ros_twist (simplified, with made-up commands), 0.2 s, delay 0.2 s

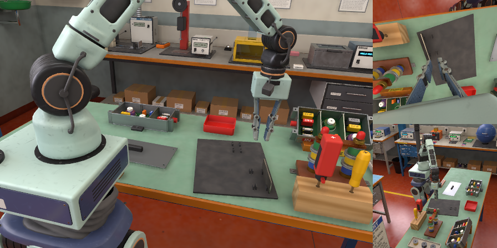R 345 -425 161, 0 0 -100, -15 99 0, 20. Base. Camera -426 -371 555, 87 20 -45, 24 -97 3

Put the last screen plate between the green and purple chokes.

twist: {linear: {x: -0.030, y: -0.037, z: -0.117}, angular: {x: -0.01, y: 0.01, z: 0.02}}
gripper: {position: 0.020}
cmd_vel: {linear: {x: 0.000, y: 0.000}, angular: {z: 0.00}}
